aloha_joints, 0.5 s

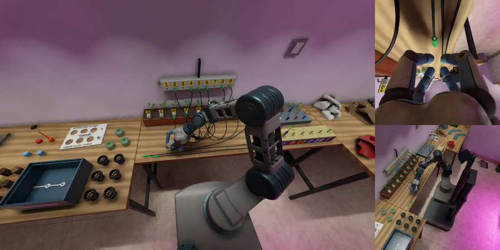R joints 68 -94 28 117 -35 13 -91, 416 198 80, 2 63 -78, -68 58 45, 29, tips 0 -24 158, 24 0 157, 0 23 158, -24 0 157. Torso joints 536. Base. Head -8 50. Camera 16 152 724, 64 -9 -77, -14 -99 0
[1.194, -1.646, 0.481, 2.034, -0.608, 0.221, -1.593, 0.18, 0.000, -0.024, 0.158, 0.024, 0.000, 0.157, 0.000, 0.023, 0.158, -0.024, 0.000, 0.157, 0.536, 0.000, 0.000, 0.000, -0.141, 0.872]

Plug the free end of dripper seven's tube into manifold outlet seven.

[1.177, -1.624, 0.593, 2.021, -0.589, 0.130, -1.648, 0.18, 0.000, -0.025, 0.158, 0.024, 0.000, 0.157, 0.000, 0.023, 0.158, -0.023, 0.000, 0.157, 0.536, 0.000, 0.000, 0.000, -0.141, 0.871]
